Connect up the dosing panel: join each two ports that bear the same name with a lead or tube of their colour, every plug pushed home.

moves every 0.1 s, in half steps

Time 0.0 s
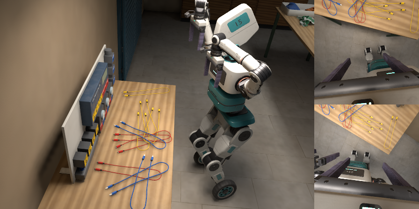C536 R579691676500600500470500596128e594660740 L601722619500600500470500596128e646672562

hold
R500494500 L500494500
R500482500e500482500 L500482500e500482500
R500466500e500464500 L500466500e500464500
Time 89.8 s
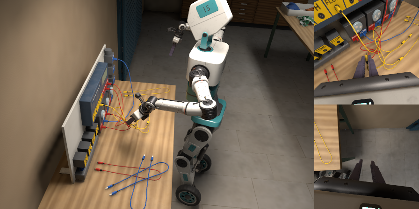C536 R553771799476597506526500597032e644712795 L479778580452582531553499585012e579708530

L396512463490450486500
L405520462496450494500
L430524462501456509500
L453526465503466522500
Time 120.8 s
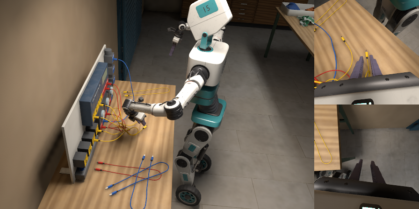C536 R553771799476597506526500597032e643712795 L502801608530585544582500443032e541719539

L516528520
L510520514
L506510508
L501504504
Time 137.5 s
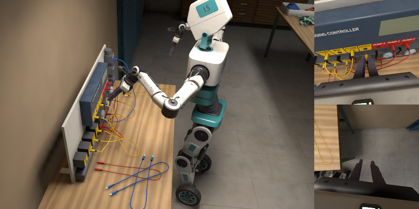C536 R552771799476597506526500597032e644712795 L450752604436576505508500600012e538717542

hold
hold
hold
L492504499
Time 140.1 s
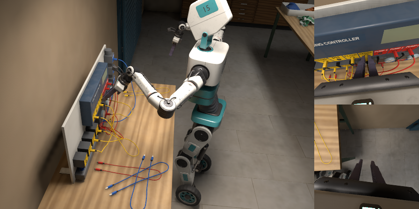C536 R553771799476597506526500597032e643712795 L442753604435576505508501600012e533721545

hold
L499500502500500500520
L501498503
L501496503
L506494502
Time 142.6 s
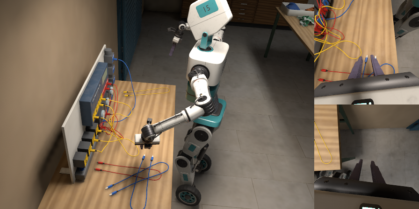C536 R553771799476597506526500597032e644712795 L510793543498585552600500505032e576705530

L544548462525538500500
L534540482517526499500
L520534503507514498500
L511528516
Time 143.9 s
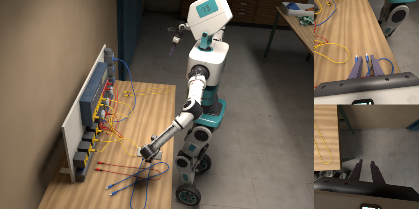C536 R553771799476597506526500597032e644712795 L518806541510577563599500484032e563711531

L502530513
L501534511
L500528506
L501518503
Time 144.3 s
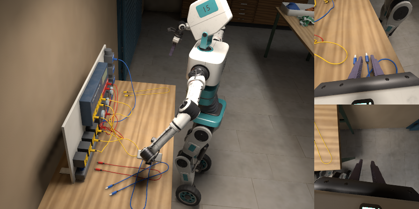C536 R553771799476597506526500597032e644712795 L518812544510576564599500484032e560713532

L503510499
hold
L500500500
L498500499500500500468
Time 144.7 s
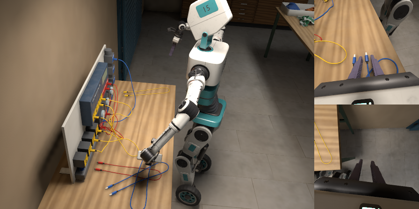C536 R553771799476597506526500597032e644712795 L518814544510577564599500484032e559713532

L500500500
hold
hold
hold
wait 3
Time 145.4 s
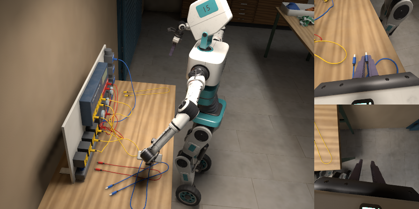C536 R553771799476597506526500597032e644712795 L518814544510577564599500484012e559713532

L499490497
L497480497
L499466497497502501500
L501456503491504503500
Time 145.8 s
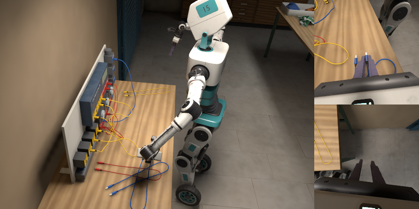C536 R552771799476597506526500597032e644712795 L518809543510577563599500483012e562712532

L507456517477506505500
L510462535466508506500e578464494
L506470552460506508500e571460501
L501478568457502509500
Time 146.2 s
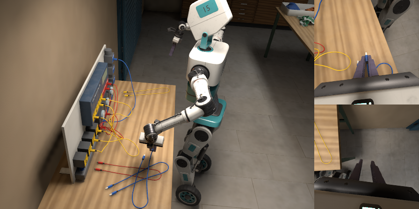C536 R553771799476597506526500597032e643712795 L519800552508592537598500478012e578704531

L492486586464488507500
L482494599475470504500
L475500606485456501500
L472504609489450501500
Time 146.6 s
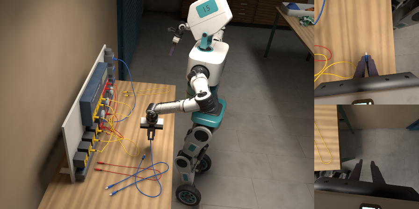C536 R553771799476597507526500597032e643712795 L516799571500598521600500498012e577698531

L470504610492446499500
L470502608492446497500
L470504608491444495500
L470504610491444495500
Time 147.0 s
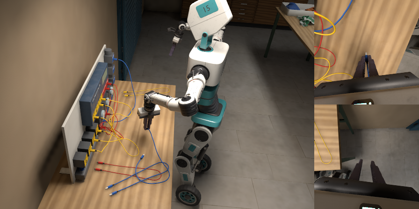C536 R553771799476597506526500597032e643712795 L509800595495599513593500537012e558707533

L466502609493444496500
L463502606497444497500
L455502597505446504500e411546557
L442502584512448515500
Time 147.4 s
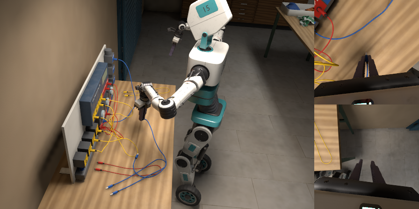C536 R552771799476597506526500597032e643712795 L498800620490599508567501575012e534721544

L430500570520452523500
L422500558523454531500
L415498552522456537500
L414496549518456540500
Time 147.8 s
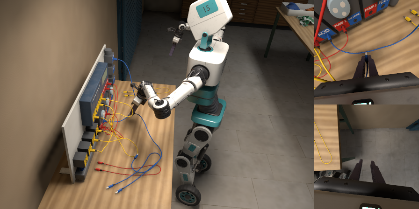C536 R553771799476597506526500597032e643712795 L481800633462592514537501593012e527727551

L415496546514458540500
L415496541511460537500
L418496532507468530500
L423496521504480520500e474522546
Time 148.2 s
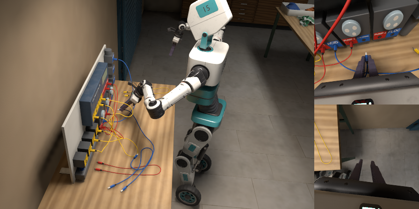C536 R553771799476597506526500597032e644712795 L462800641438578507511500599012e520737562

L435498512503490511500e481506532
L450498504
L470500501
L483500501
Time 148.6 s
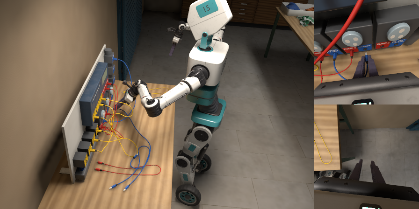C536 R553771799476597506526500597032e643712795 L453799642436576506508499600012e517737567

hold
hold
hold
hold
L492500497
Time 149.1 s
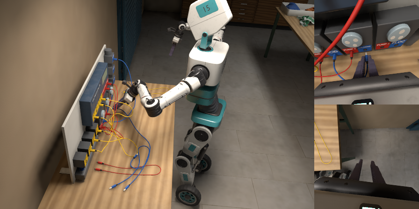C536 R553771799476597506526500597032e644712795 L452799642436576506508499600012e516737567

L484502499
L481502500
L485500501
L485498501
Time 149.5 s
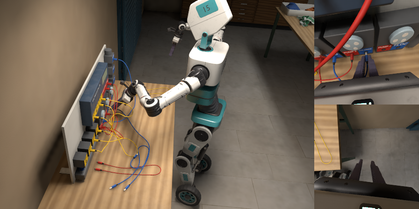C536 R553771799476597506526500597032e644712795 L449800642436576506508499600012e516737568

L485500501
L491500501
L493500502499500502500
hold
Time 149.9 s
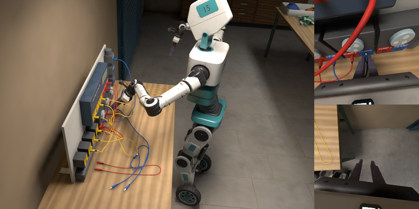C536 R553771799476597506526500597032e644712795 L447799642436577505508500600012e516737569

hold
L485500501
L475498500501500504500
L466494499499498508500
